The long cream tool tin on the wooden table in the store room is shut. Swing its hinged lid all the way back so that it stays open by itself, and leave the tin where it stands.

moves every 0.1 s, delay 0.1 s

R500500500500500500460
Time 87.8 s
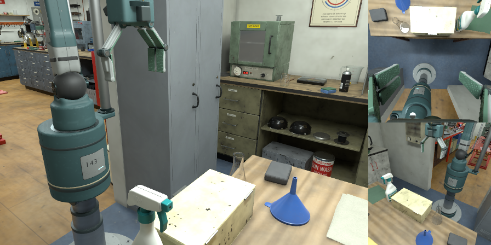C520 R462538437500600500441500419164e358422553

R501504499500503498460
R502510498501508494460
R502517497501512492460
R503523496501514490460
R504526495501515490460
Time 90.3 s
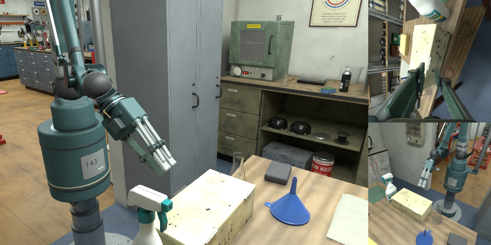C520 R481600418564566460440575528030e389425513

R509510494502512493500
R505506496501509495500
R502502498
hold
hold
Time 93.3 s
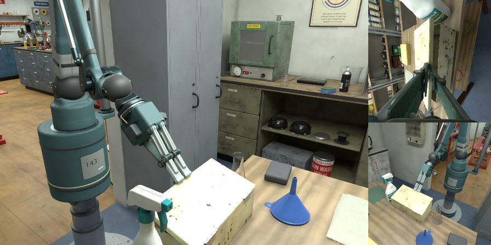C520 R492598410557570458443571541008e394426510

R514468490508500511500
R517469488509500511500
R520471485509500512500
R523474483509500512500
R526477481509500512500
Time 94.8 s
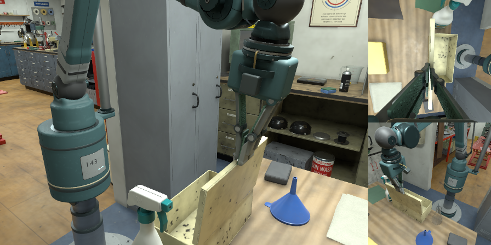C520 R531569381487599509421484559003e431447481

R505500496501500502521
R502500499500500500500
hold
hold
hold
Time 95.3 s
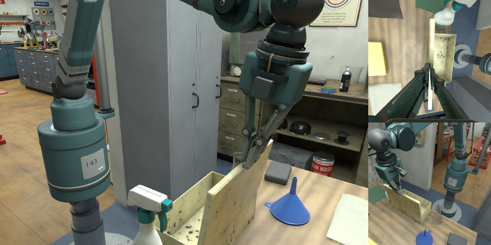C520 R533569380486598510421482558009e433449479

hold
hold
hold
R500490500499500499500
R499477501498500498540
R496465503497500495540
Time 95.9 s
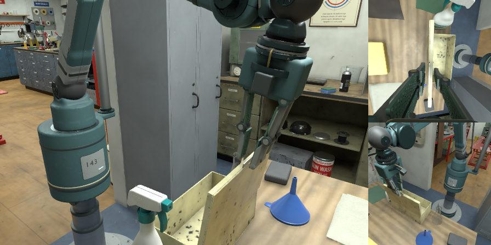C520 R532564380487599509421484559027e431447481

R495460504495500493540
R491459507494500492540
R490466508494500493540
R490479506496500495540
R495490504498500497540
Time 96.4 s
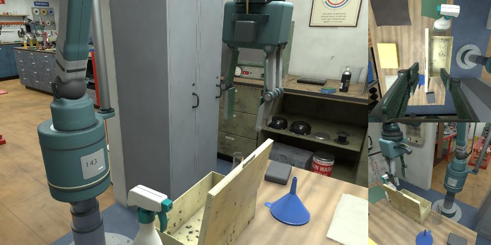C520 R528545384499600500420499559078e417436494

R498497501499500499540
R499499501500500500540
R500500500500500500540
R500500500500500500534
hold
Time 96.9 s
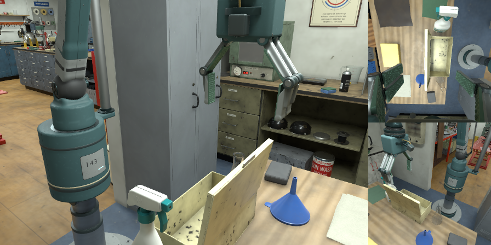C520 R527544384500600499420501559160e415435495

hold
hold
hold
hold
hold
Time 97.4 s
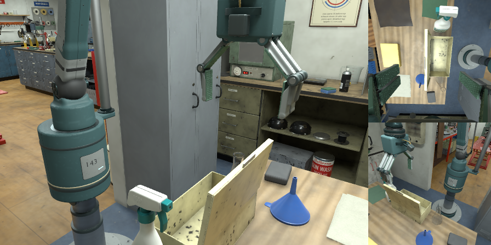C520 R527544384500600499420500559164e415435495

hold
hold
hold
hold
hold
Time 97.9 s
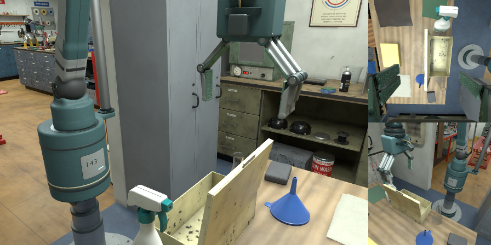C520 R527544384500600499420500559164e415435495

done
